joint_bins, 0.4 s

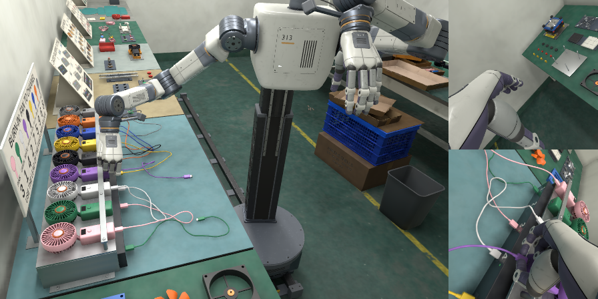R joints -22 44 40 92 62 -71 -49, 353 -621 96, -8 -21 -97, 94 30 -14, 2, tips 18 33 108, 21 55 108, 6 45 62, -11 43 56, -22 42 51. L joints 104 12 -74 81 66 -97 64, 607 -16 498, 0 0 -100, -100 0 0, 96, tips 15 12 123, 21 -106 124, 4 -106 125, -13 -107 122, -28 -104 102. Torso joints 792. Base. Camera 1285 -321 791, -84 6 -54, 4 100 5

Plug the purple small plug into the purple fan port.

128 128 128 128 128 128 128 30 129 120 130 127 139 130 128 127 132 128 127 130 127 128 131 128 128 128 128 128 128 128 255 128 128 128 128 128 128 128 128 128 128 128 128 128 128 128 128 128 128 128
